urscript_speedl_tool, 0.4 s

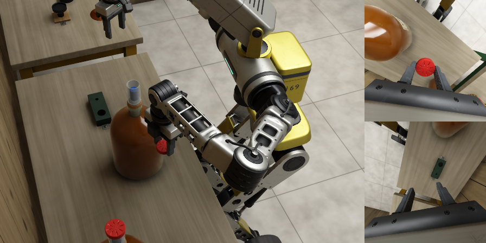R -199 1032 1304, 0 100 0, -59 0 -81, 56. L -28 1105 877, 0 100 0, 66 0 -75, 45. Base. Camera 2079, 2 75 66, 100 -2 0

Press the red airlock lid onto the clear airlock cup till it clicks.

speedl(in_tool([0.000, 0.000, 0.000, 0.00, 0.00, 0.00]), a=5) # right
rq_move(126) # right
speedl(in_tool([-0.024, -0.103, -0.208, 0.00, 0.00, 0.00]), a=5) # left
rq_move(177) # left
set_base([0.000, 0.000, 0.000])
